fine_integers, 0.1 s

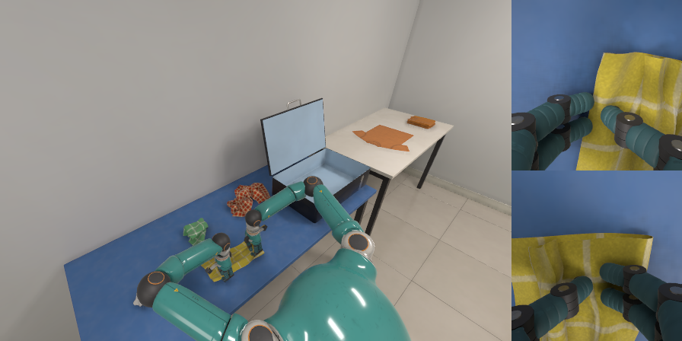R 495 -85 18, 7 -1 -100, -100 -4 -7, 6, tips 0 -12 146, 12 11 146, -12 10 146. L 481 94 17, 7 -1 -100, 100 3 7, 6, tips 0 12 146, 12 -10 146, -12 -11 146. Base. Camera -111 397 1011, 63 -53 -56, -65 -76 -1
49533,-8495,1789,-22291,21514,-904,550,0,-1205,14558,1151,1069,14646,-1152,1041,14632,48116,9384,1717,21476,22113,735,559,0,1211,14584,1151,-1043,14637,-1152,-1073,14649,0,0,0

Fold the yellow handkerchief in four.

49534,-8495,1689,-22295,21508,-904,624,0,-1198,14560,1151,1072,14701,-1151,1145,14679,48550,9489,2817,21475,22116,723,596,0,1238,14594,1152,-1146,14685,-1152,-1129,14719,3,1,0
